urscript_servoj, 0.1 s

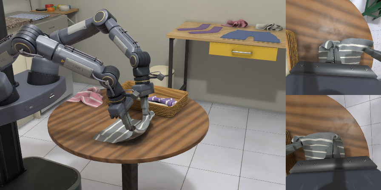R joints -6 63 9 59 -23 48 19, 671 -63 79, 23 21 -95, 5 -98 -20, 2. L joints 2 64 22 59 -36 51 23, 673 83 79, 22 -21 -95, -6 -98 21, 2. Torso joints 440. Camera 1275 -1134 731, -42 82 -39, 89 45 0
servoj([-0.0972, 1.0989, 0.1485, 1.0343, -0.4019, 0.8381, 0.3293]) # right
rq_move(250) # right
servoj([0.0425, 1.1106, 0.3756, 1.0369, -0.6366, 0.8931, 0.3967]) # left
rq_move(250) # left
set_torso([0.440])

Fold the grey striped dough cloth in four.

servoj([-0.0965, 1.1143, 0.1368, 1.0358, -0.4184, 0.7714, 0.3294]) # right
rq_move(255) # right
servoj([0.0422, 1.1193, 0.3580, 1.0492, -0.6595, 0.8196, 0.4124]) # left
rq_move(255) # left
